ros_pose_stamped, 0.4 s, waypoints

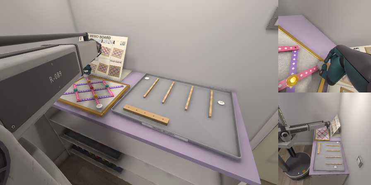R 624 556 46, 0 0 -100, -11 99 0, 0, tips 18 38 102, 20 57 102, 7 32 76, -8 29 69, -17 30 60. Base. Camera 132 -172 458, 69 42 -58, 51 -86 -1
pose: {position: {x: 0.6240, y: 0.5559, z: 0.0457}, orientation: {x: -0.055, y: 0.998, z: 0.001, w: 0.002}}
gripper: {position: 0.0000}
thumb: {thumb_x: 0.0181, thumb_y: 0.0385, thumb_z: 0.1024}
index: {index_x: 0.0196, index_y: 0.0571, index_z: 0.1023}
middle: {middle_x: 0.0066, middle_y: 0.0323, middle_z: 0.0765}
ring: {ring_x: -0.0081, ring_y: 0.0290, ring_z: 0.0691}
little: {little_x: -0.0168, little_y: 0.0303, little_z: 0.0597}
base: {forward: 0.0000, left: 0.0000, turn_left: 0.000}

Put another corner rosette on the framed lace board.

pose: {position: {x: 0.6109, y: 0.4886, z: 0.0590}, orientation: {x: 0.059, y: 0.998, z: 0.005, w: 0.002}}
gripper: {position: 0.0129}
thumb: {thumb_x: 0.0167, thumb_y: 0.0235, thumb_z: 0.1044}
index: {index_x: 0.0169, index_y: 0.0716, index_z: 0.1052}
middle: {middle_x: 0.0066, middle_y: 0.0363, middle_z: 0.0843}
ring: {ring_x: -0.0091, ring_y: 0.0312, ring_z: 0.0756}
little: {little_x: -0.0175, little_y: 0.0304, little_z: 0.0655}
base: {forward: -0.0001, left: 0.0000, turn_left: 0.000}
